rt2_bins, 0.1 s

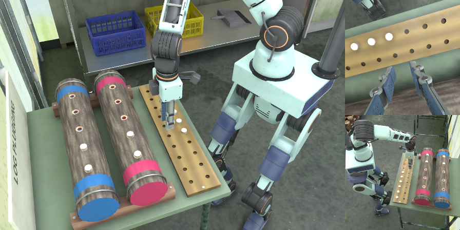R 394 -127 120, 1 -1 -100, 41 91 0, 32. Base. Camera 893 420 887, -49 -51 -71, -72 69 0

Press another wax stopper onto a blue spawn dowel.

0 114 130 118 128 128 128 195 128 128 128
